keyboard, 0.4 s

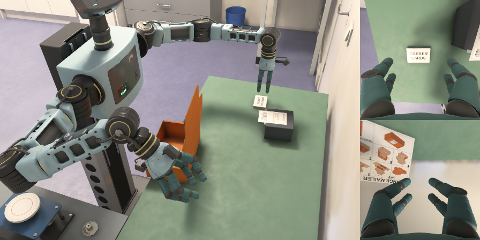R -12 612 461, 66 71 -26, 37 0 93, 34, tips 19 -25 131, 19 25 131, -19 25 131, -19 -25 131. L 328 840 1200, 0 100 0, -31 0 -95, 105, tips 19 61 131, 19 -60 131, -19 -60 131, -19 60 131. Base. Camera 1770, -4 65 75, 100 7 0

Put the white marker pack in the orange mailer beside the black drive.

R> x1 L> a2 f32 w4
